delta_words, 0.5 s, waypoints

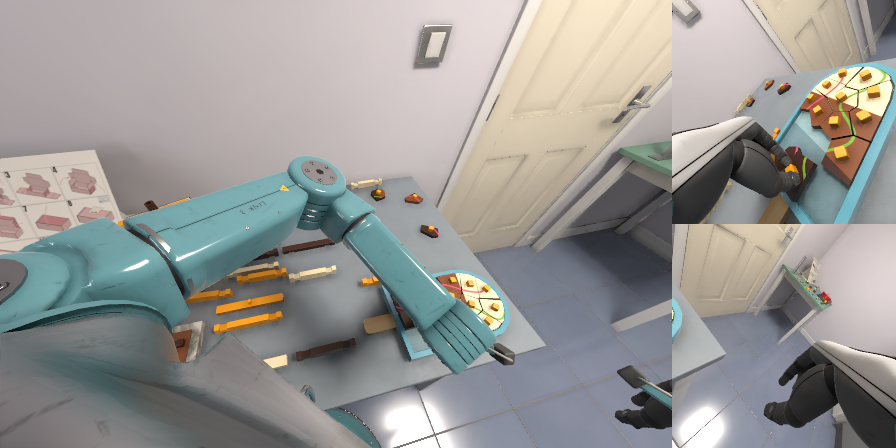R 473 458 34, 0 100 0, 91 0 42, 18, tips 16 24 125, 15 70 125, 7 44 74. L 179 497 199, 0 100 0, -13 0 -99, 3, tips 16 -34 124, 16 -59 126, 6 -44 68. Base. Head 32 46. Camera 551, 0 72 69, 100 0 0

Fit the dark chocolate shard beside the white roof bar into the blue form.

R right 0 close 1t500500500i500500500m500500500 L left 5 down 12 away 2 tipaway 0 close 3t500496499i500504499m500500501 B500500500
